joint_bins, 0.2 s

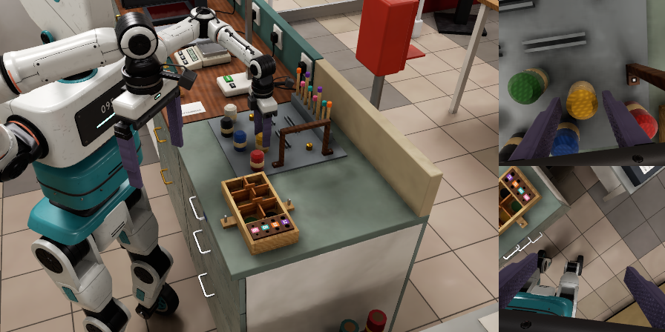R joints 152 25 -123 82 -37 100 -135, 410 -158 422, 0 0 -100, 0 -100 0, 128. L joints 86 87 -93 114 87 -83 -106, 360 430 66, 0 0 -100, 73 -68 0, 60. Torso joints 399. Base. Camera 905 -733 1024, -35 68 -64, 89 45 -1

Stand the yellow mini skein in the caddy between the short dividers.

128 128 128 128 128 128 128 255 128 128 128 128 128 128 128 76 128 128 128 128
